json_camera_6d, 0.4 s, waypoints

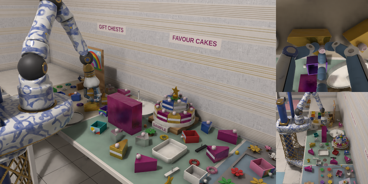R -251 43 1403, 10 89 44, 89 -28 36, 15, tips 0 -15 145, 13 8 146, -14 8 146. Base. Camera 1391, 2 -93 -36
{"arm": {"position": [-0.251, 0.043, 1.403], "rotation": [-0.446, -0.355, 0.822, 0.890, -0.275, 0.364], "gripper": 0.015, "thumb": [0.000, -0.015, 0.145], "index": [0.013, 0.008, 0.146], "middle": [-0.014, 0.008, 0.146]}, "base": [0.000, 0.000, 0.000]}

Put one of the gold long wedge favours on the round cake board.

{"arm": {"position": [-0.250, 0.033, 1.399], "rotation": [-0.446, -0.355, 0.822, 0.889, -0.277, 0.364], "gripper": 0.000, "thumb": [0.000, -0.009, 0.142], "index": [0.002, 0.001, 0.140], "middle": [-0.002, 0.001, 0.140]}, "base": [0.000, 0.000, 0.000]}
